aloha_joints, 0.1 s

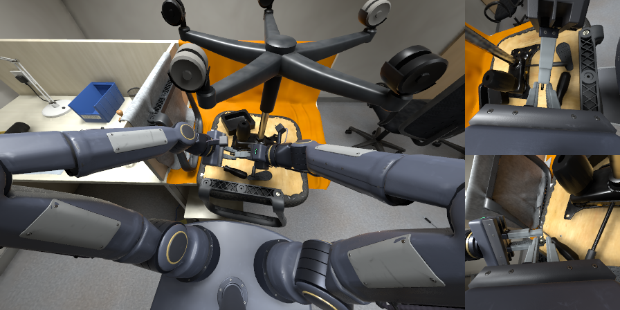R joints -66 17 -51 129 80 38 -63, 369 32 189, 28 78 -56, 35 -62 -70, 14. L joints -1 1 13 130 28 25 69, 375 60 180, 37 -59 -72, -89 0 -45, 14. Torso joints 395. Base. Head 9 54. Camera 43 11 649, 57 9 -81, 15 -99 0
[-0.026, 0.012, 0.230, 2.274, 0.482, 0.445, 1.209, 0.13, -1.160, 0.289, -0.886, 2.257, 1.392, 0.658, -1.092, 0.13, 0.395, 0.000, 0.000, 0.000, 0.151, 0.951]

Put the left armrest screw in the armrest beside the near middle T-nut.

[-0.027, 0.011, 0.230, 2.273, 0.479, 0.446, 1.212, 0.17, -1.160, 0.288, -0.886, 2.257, 1.391, 0.657, -1.092, 0.00, 0.395, 0.000, 0.000, 0.000, 0.149, 0.951]
